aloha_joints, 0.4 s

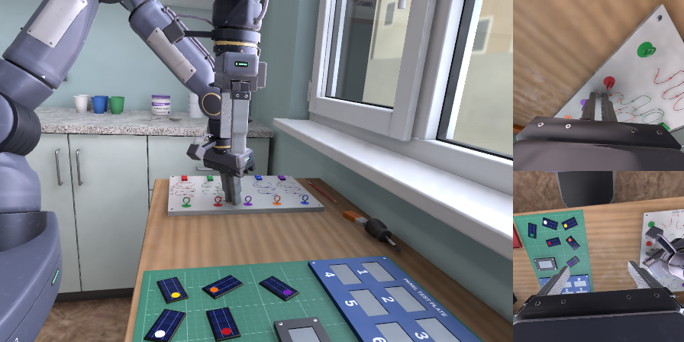R joints -51 41 -17 73 -5 79 39, 441 68 187, 0 0 -100, 0 100 0, 110. L joints -1 30 -4 107 -43 39 66, 481 264 14, 18 13 -98, -60 80 0, 10. Torso joints 436. Camera 358 -450 282, 23 94 -27, 97 -22 6
[-0.022, 0.518, -0.062, 1.875, -0.747, 0.676, 1.156, 0.09, -0.892, 0.723, -0.289, 1.282, -0.089, 1.375, 0.679, 1.00, 0.436]

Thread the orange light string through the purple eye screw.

[-0.027, 0.507, -0.058, 1.873, -0.740, 0.690, 1.152, 0.00, -0.892, 0.723, -0.289, 1.283, -0.089, 1.375, 0.679, 1.00, 0.436]
